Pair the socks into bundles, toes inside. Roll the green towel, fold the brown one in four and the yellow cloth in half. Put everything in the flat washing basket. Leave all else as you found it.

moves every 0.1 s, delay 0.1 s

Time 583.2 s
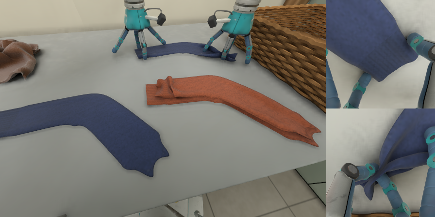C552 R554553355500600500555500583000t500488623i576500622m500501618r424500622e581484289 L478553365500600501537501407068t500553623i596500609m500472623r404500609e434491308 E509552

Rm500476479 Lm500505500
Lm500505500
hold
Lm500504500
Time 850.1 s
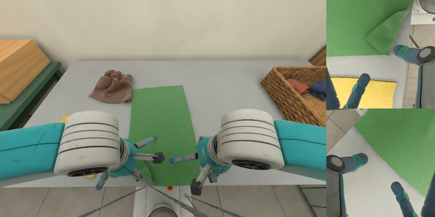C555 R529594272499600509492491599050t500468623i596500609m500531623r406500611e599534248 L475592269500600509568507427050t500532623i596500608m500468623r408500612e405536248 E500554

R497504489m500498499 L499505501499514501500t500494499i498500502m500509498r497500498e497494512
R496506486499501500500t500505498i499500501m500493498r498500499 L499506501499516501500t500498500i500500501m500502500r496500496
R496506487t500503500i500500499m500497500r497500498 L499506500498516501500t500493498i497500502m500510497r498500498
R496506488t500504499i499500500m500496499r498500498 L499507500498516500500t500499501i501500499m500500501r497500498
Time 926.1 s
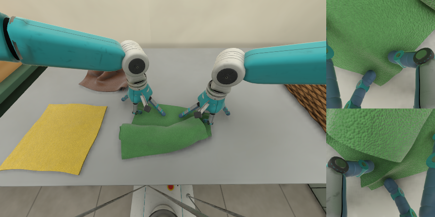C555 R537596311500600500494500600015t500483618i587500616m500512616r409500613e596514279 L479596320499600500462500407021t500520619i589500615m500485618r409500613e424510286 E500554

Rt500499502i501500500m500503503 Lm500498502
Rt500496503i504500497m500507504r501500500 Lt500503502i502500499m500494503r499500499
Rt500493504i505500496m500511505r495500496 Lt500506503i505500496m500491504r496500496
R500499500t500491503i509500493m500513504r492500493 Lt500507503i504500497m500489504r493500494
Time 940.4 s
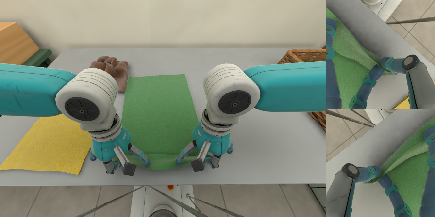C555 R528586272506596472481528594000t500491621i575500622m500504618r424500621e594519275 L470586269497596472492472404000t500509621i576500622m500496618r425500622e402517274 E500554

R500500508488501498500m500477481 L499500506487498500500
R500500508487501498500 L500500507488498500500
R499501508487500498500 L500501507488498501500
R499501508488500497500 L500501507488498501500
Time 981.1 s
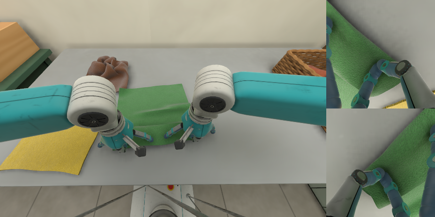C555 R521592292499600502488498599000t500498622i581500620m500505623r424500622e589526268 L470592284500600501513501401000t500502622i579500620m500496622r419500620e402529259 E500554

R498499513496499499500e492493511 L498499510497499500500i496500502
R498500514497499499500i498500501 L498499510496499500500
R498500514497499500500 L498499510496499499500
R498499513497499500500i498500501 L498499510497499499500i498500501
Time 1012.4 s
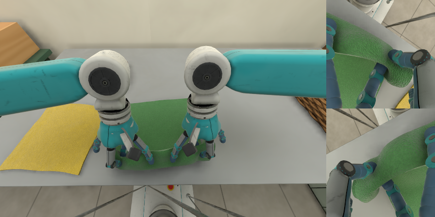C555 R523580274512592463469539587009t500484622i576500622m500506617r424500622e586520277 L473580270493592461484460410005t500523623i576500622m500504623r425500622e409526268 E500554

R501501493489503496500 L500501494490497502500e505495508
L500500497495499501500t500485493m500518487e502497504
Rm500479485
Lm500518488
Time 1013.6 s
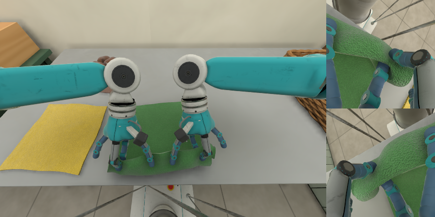C555 R523582273517577439477563574008t500484622i576500622m500505616r424500622e578522277 L473582269492577437490437423004t500524624i576500622m500507622r425500622e414525271 E500554

R501509506489502496500e477496506 L498508505488499502500t500488496m500509495e517494511
R500509506488502496500 L498509505488498502500t500489496m500507496e520496508
R500510505487502496500m500480486 L497510505487498502500t500490496m500506497
R501509504489502497500 L497509504489499502500i501500499m500505497r498500499
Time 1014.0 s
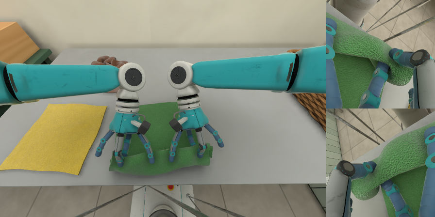C555 R522586275520562424484578560008t500484623i575500622m500505616r424500622e563520279 L473586271492562422494422438005t500524624i576500622m500506623r425500622e425523275 E500554

R501508503492501498500 L498508502492499501500t500492497i503500498m500504498r496500498
R501508503493501498500m500481487 L498507502493499501500t500492497i505500498m500507496r495500498
R501505501494501498500 L498505502494499501500t500490496i502500499m500512493r497500499
Li499500500r501500500
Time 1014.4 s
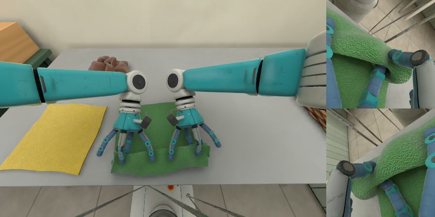C555 R522590277519551416487586550007t500483623i575500622m500504615r424500622e547518276 L473589272493551414496414449006t500522624i579500620m500503624r421500620e434523275 E500554

L499500499i498500501m500512493r503500501
Rt500524484 Li498500501m500511494r503500501
L499500499t500492497r502500501
Li498500501
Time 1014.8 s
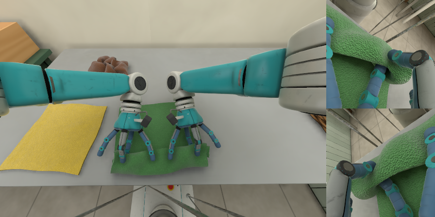C555 R522590277519550415488587548007t500483623i575500622m500504615r424500622e545518276 L473590272494550413496413451006t500522624i578500621m500503624r423500621e434523275 E500554

hold
R501499500502500499500 L499499500502500501500i499500500m500508496r499500500
R501499501506499500500 L499498500505500500500t500491498i507500497m500500499r492500496
R502498501509499502500 L499497500508500500500t500489499i512500493m500490500r488500493
R501496501511500502500t500521486m500484490 L499497500510500500500t500492499i515500491m500488498r485500491
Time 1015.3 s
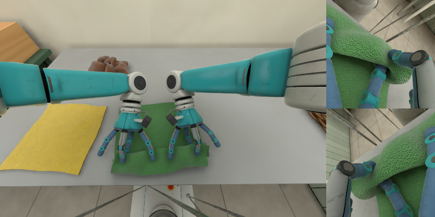C555 R522590277520555419486584553007t500483623i575500622m500504615r424500622e555519278 L473590273494554416496416447006t500521624i581500619m500502625r420500620e430523275 E500554

R500496502513500502500t500519488m500486492 L500496500512499499500t500491499i515500488m500481500r487500491
R500496502514500503500t500515492m500491496r501500500 L500496501512499499500t500497499i512500490m500484495r491500493
R500496503514500504500t500512494m500494499 L500496502512499499500t500497499i505500495m500490496
R500496504514500504500t500511494i502500499m500496499r498500499 L500497502512500499500t500503499i501500499m500492495r497500497
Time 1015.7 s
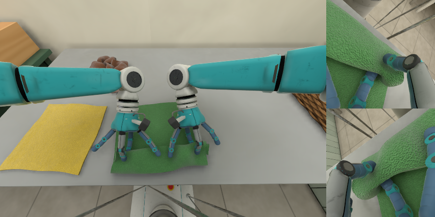C555 R522589278518568429483573566009t500483623i575500622m500505617r424500622e566520279 L473589273495565425496424435015t500513624i596500609m500485624r406500611e423523275 E500554

R499497504513500503500t500507497i511500494m500502502r491500495 L500497502512500499500t500505500i499500501m500498501
R499498504511500503500t500500499i516500490m500511504r484500491 L500498503511500499500m500501502r497500497
R500498505509500502500t500499500i513500492m500509504 L500499504510500499500t500496499i499500502m500500501r498500498
R500498507508500502500t500496500i511500492m500511503r490500493 L500499505508500499500t500490497i495500504m500505498r501500500
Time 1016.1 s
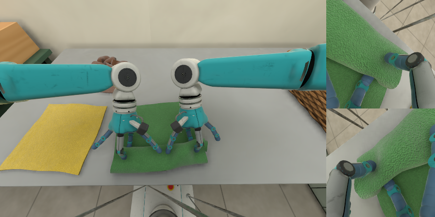C555 R522589281514582445480557580018t500482623i586500616m500514622r414500616e576519280 L473589275496579439495438421024t500517623i597500608m500480622r406500611e415522274 E500554

R500499508507500502500t500498500i508500494m500507502r492500494e506495504 L499499506507500500500t500504500i499500501m500500501r498500498
R500499507506500502500t500496500m500507501 L499499506508500500500i501500499r498500498
R500498505506500502500t500498500m500502500 L499499504508500499500t500510502r495500496
R500497502508499502500m500500499 L499497502509500499500t500504501
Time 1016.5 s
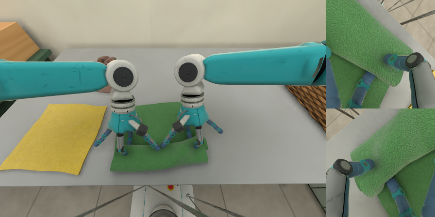C555 R522589284512587452478549584030t500479623i596500609m500522624r405500609e578517281 L472589278496585447495447415024t500517622i594500611m500480623r408500612e413522274 E500554

R500495500510499504500 L499495499511500498500r498500498
R501491498511499505500 L499491498512500497500r498500498
R501487498511498505500 L500487498513501497500r498500498e484494500
R501485498511498505500m500501500 L500485498513501498500
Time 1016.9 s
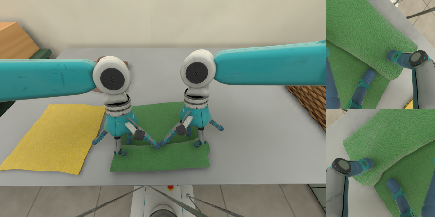C555 R522586285507594467474534591031t500478623i596500609m500522623r404500609e586516281 L472586279499593463494463407028t500521623i595500610m500480623r407500611e406520273 E500554

R501485499511498504500 L500485498513501497500m500499500
R501488498511498504500 L499488497512501497500r497500497
R500490497511498505500t500499500 L499490497512500497500r497500497
R501494496510498505500t500498500m500502500 L500494496512501498500t500502500m500498500
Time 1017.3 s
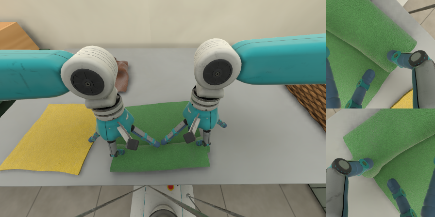C555 R522581285501599483469516594032t500478623i596500609m500523623r404500609e592514280 L472581278503598481491482402029t500521623i595500610m500479623r406500611e400518272 E500554

R502497495508497504500t500499500m500501500 L501497495510504498500t500501500m500499500r498500498
R501499493507496503500t500496500m500504500 L500499493509505499500t500504500m500496500
R501499490508495503500t500499500m500501500 L500499491509505499500t500501500m500499500
R501499487508495503500t500496500m500504500 L500499488509505498500t500504500m500495500r498500498
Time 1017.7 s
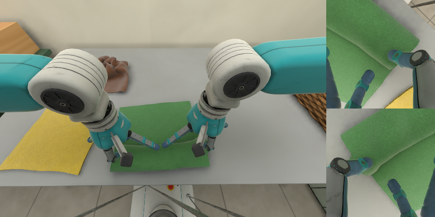C555 R522580283496600494465504594035t500476623i596500609m500524623r404500609e596514278 L472580277505600495487496401032t500523623i595500610m500478623r407500611e398519271 E500554

R501500484508495503500t500499500m500501500 L500499486509505498500t500501500m500499500
R502501483508495503500t500495500m500505500 L500500484509504499500t500505500m500495500
R502501482508496503500 L500501484509504499500r498500498
R501500486506497502500 L501501488506504499500
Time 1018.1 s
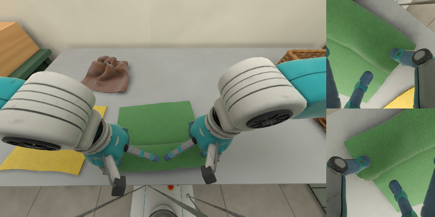C555 R523581277490599507458489590044t500471623i596500609m500528623r404500609e600517274 L472581271507599510479511403040t500527624i595500610m500473623r407500612e396521266 E500554

R501499493 L500500494r498500498
L500499498r496500496
hold
hold
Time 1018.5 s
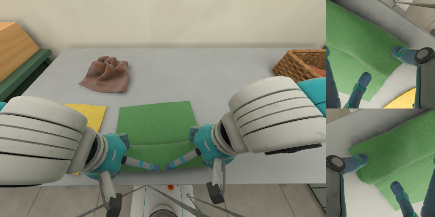C555 R523581274489599511456485589048t500469623i596500609m500530623r404500609e601518273 L472581268508599513477515404045t500529624i595500610m500471623r408500613e396522265 E500554

R499497506 L499497507
R499495518e499491510 L497495518
R499494526e499488513 L494494525
R499494528 L494494527
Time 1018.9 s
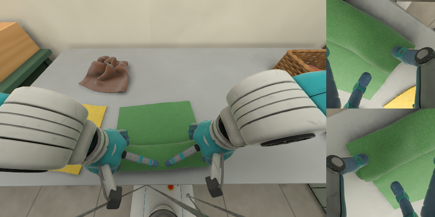C555 R523580278489599511456486589048t500469623i596500609m500530623r404500609e600516275 L472580272508599513477515404045t500529624i595500610m500471623r408500612e395520267 E500554

R498496527 L494496526e496487510
R498497527 L494497525e496487510
R498497527 L494498526
R499498527 L495498526
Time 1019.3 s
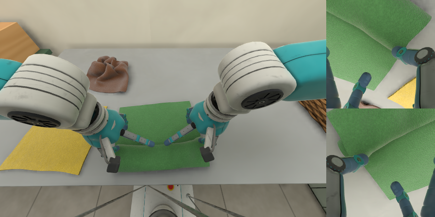C555 R522579291489599511456486589048t500469623i596500609m500530623r404500609e599511280 L469579285508599513477515404045t500529624i595500610m500471623r408500612e393514272 E500554

R499499527499501500500 L495499526499498500500m500499500
R499501527497503498500 L494500526497496501500
R498503527497505497500 L494503526496494503500t500501500m500499500
R498505527497505497500 L495505526496494503500
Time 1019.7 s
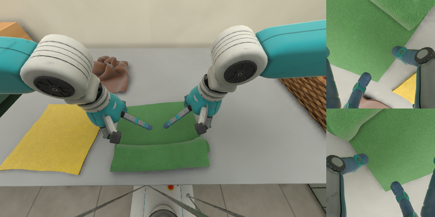C555 R522579302491599509458488590048t500469623i596500609m500530623r404500609e596509283 L466579295507599511480512403045t500529624i595500610m500471623r408500612e393512274 E500554

R499507527496504497500 L494507526496494502500t500501500m500499500
R499509528496505496500 L494509525495494502500
R498511527497505496500 L494511525495494503500t500501500m500499500
R498512527497504497500 L494512526496494503500
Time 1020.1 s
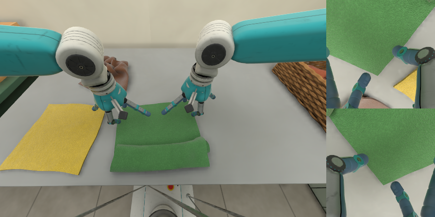C555 R521583314496600503464496593048t500469623i596500609m500531623r404500609e588509286 L464583306503600504488505401047t500530624i595500610m500470623r408500612e398511278 E500554

R499509520497503498500 L496509518497496502500
R500503508499502499500 L498503507
hold
L500498499
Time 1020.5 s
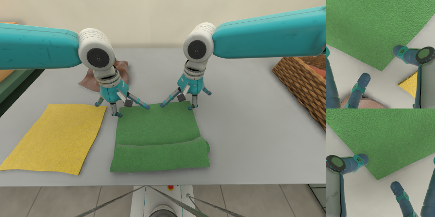C555 R520587322500600500469500595048t500469623i596500609m500531623r404500609e580509287 L462587314500600499494499400048t500531624i595500610m500469623r408500612e403511280 E500554

hold
R499503500 L501503499
R498510500 L502510496e504503500
R497514499 L502514495
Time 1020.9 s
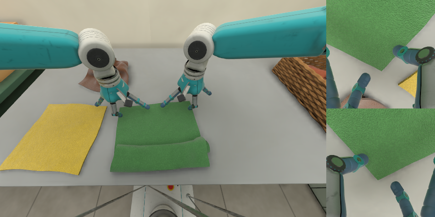C555 R520588322500600500469500595048t500469623i596500609m500531623r404500609e579510287 L462588314500600500494500400049t500531624i595500610m500469623r408500612e403512280 E500554

R497513500 L501512496
R499510500 L501510497
R500507499 L500508498
R500505499 L500506499
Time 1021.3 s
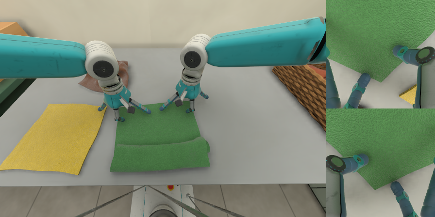C555 R519594322500600500469500595048t500469623i596500609m500531623r404500609e576512286 L463594313500600500494500400049t500531624i595500610m500469623r408500612e405514279 E500554

R500504499 L500504499
Rm500501500
R500502499 L500502499m500499500
Rt500501500m500499500 Lt500498500m500501500
